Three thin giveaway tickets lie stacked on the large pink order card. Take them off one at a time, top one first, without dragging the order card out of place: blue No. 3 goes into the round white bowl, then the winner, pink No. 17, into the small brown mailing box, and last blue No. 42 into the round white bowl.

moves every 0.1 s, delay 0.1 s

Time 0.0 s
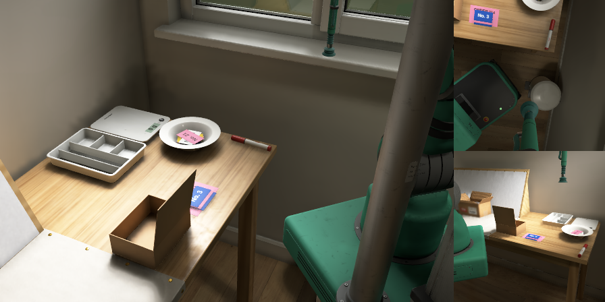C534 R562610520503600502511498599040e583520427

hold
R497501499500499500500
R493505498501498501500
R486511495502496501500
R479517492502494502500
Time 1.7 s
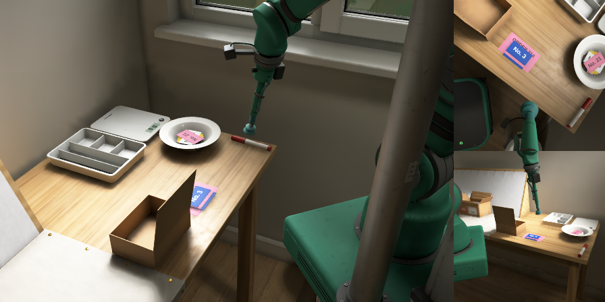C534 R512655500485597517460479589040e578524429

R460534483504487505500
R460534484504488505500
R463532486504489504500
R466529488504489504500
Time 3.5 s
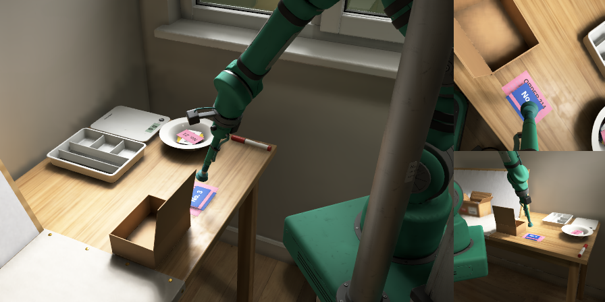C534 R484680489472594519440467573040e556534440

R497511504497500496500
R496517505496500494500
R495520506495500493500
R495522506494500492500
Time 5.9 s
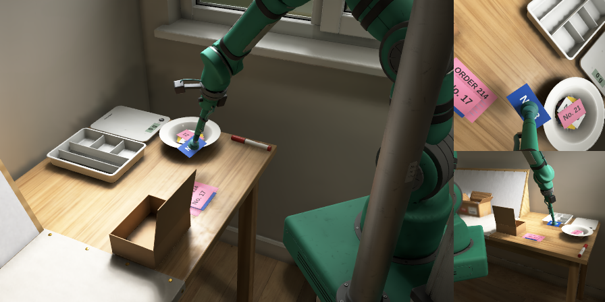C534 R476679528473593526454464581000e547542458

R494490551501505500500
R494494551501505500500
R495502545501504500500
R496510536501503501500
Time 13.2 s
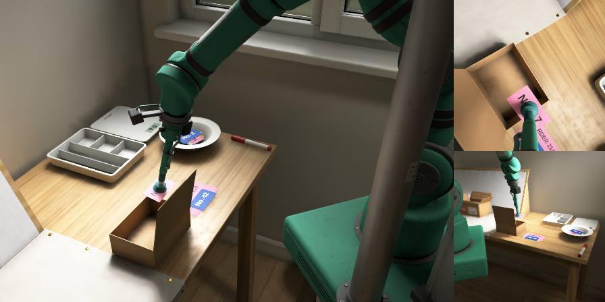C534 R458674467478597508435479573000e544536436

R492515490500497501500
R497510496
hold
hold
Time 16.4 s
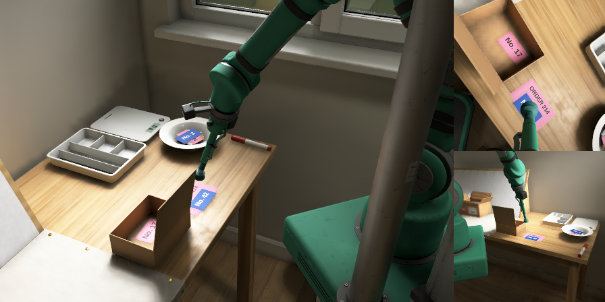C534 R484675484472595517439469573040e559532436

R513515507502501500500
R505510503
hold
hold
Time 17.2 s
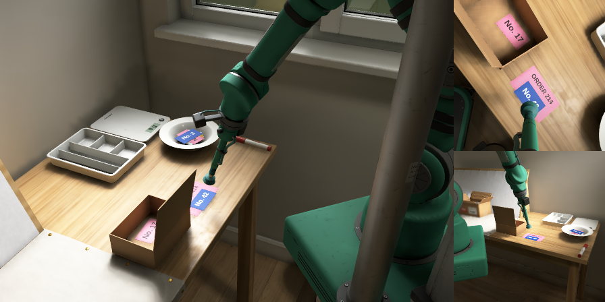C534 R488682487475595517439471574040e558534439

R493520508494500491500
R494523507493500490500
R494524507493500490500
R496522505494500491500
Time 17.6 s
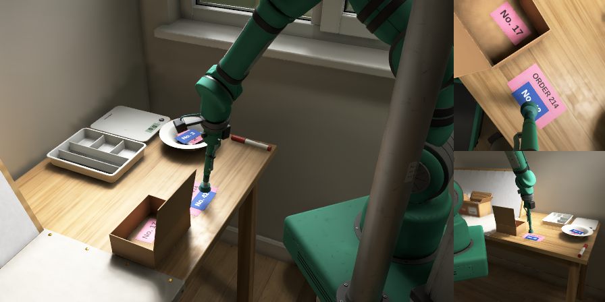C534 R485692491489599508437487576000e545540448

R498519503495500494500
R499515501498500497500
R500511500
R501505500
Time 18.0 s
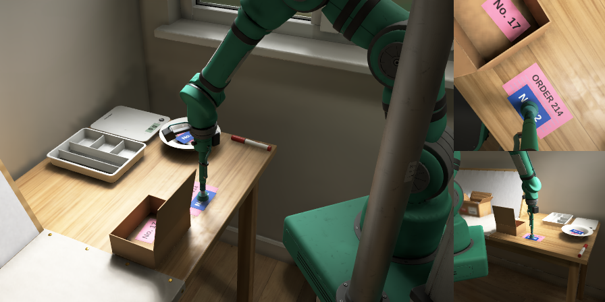C534 R484700492498600502436497577000e536548455

hold
hold
hold
R500494501
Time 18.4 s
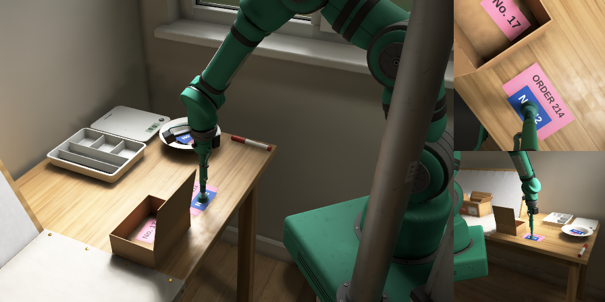C534 R484701492497600502436497576000e535549456

R500488504500501501500
R498481512501502503500
R497477521503503505500
R494474531506505508500
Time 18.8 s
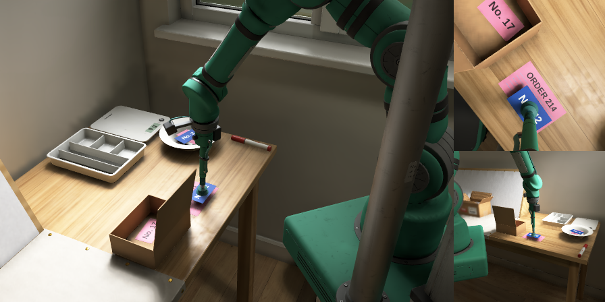C534 R483695495494600504437494578000e538547455

R493474540509506511500
R492475546511506512500
R492477548511507512500
R491480549510507510500
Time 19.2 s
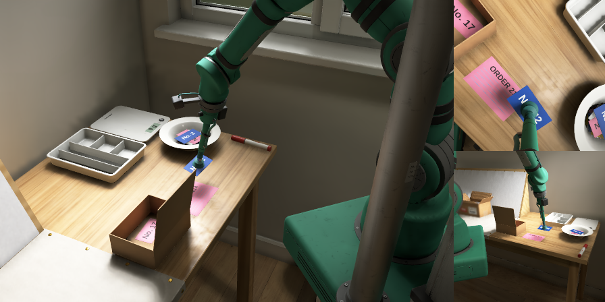C534 R480684513480596518447474581000e545542455

R491481550508506508500
R491483551505505505500
R491485552502505502500
R491489552501506500500
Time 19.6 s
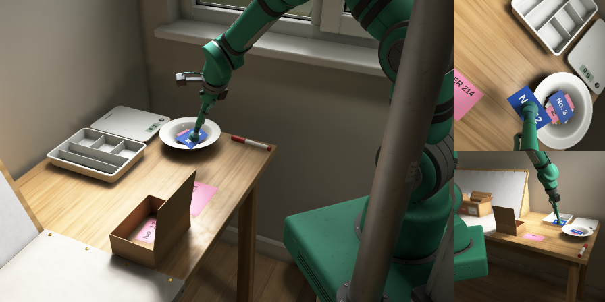C534 R476677535473592528457462582000e547543459

R491492551501505500500
R492501545501504501500
R494510537501503501500
R497515524501502500500
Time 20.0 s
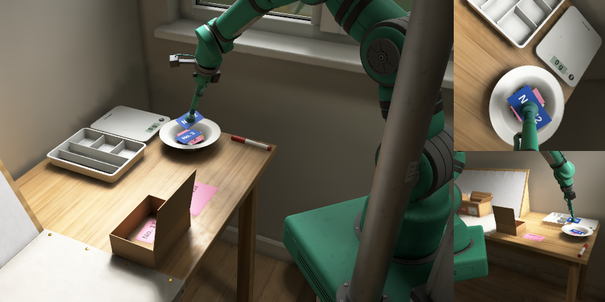C534 R472676556475592530463462585000e543550470

R498514512501501500500
R499508504
hold
hold
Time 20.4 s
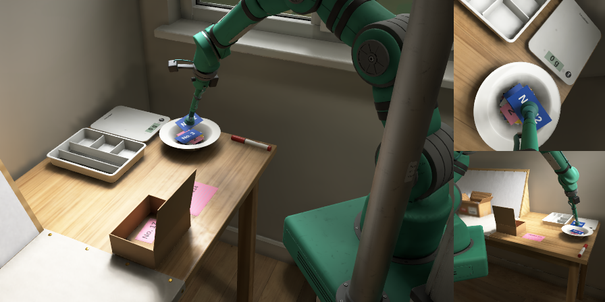C534 R471681561475592531464462585000e540556476

R501499500
R501501500
R501507500
R500513500
R500517500
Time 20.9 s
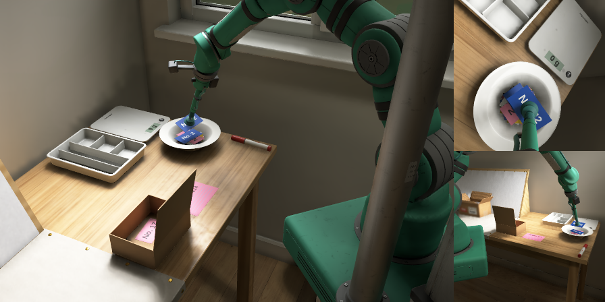C534 R472682561476592531464462585000e540557476

R500517500500500501500
R501514500
R501509500
R501505499
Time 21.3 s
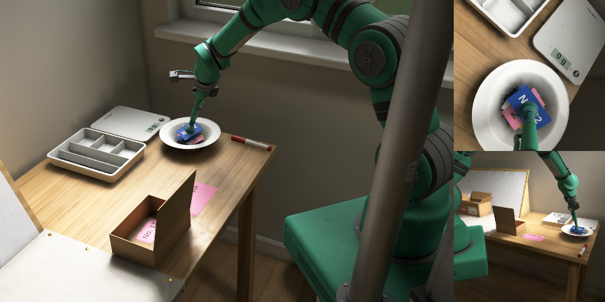C534 R471690561475592531464462585000e538560478

hold
hold
hold
R501498500500500500530
hold
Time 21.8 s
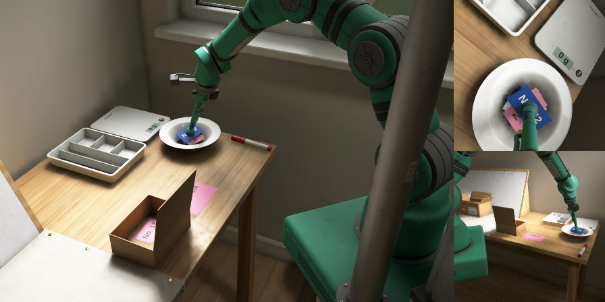C534 R471691561475592531464462585000e538561479

hold
hold
R500499500
hold
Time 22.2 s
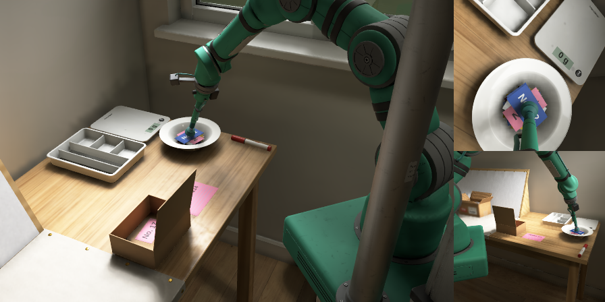C534 R471691561475592531464462585040e538561479

R501496500
R501492500
R501484499
R502476497
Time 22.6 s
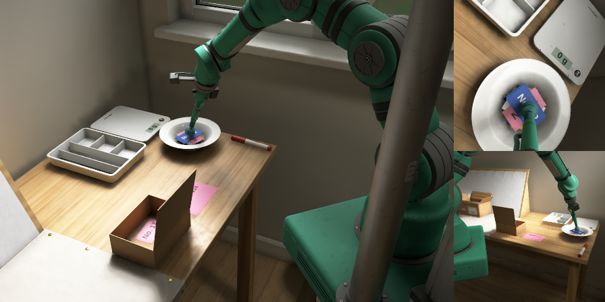C534 R471690561475592531464462585040e538560478

R504467495
R506461494
R507460493
R507464492
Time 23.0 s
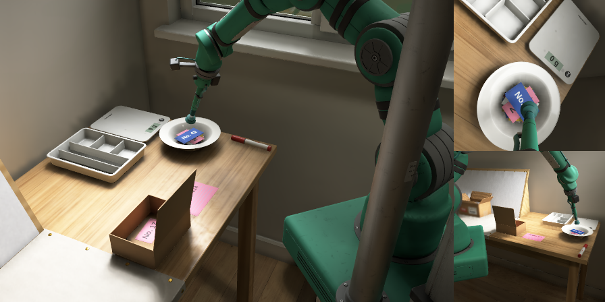C534 R473677559475592531464461585040e542553474

R506472493
R504480495
R503488497
hold
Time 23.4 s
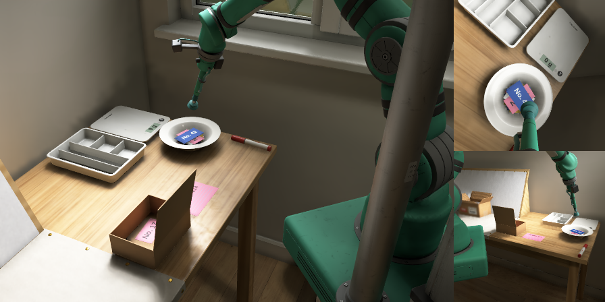C534 R475665557475592531464461585040e546546468

hold
hold
hold
hold
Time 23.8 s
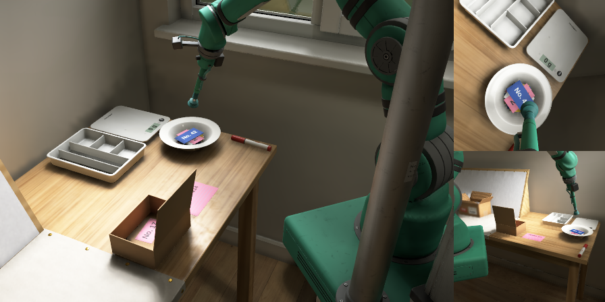C534 R475664556475592531464462585040e547545468

hold
hold
hold
hold
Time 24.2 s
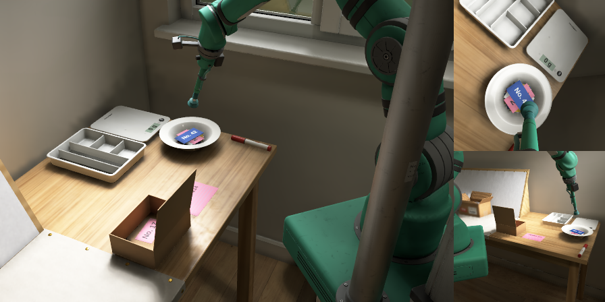C534 R475664556475592531464462585040e547545468

hold
hold
hold
hold
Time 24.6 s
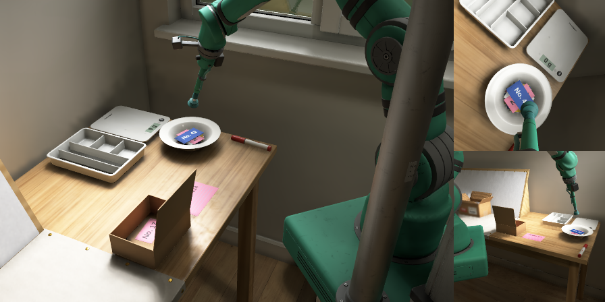C534 R475664556475592531464462585040e547545468

done
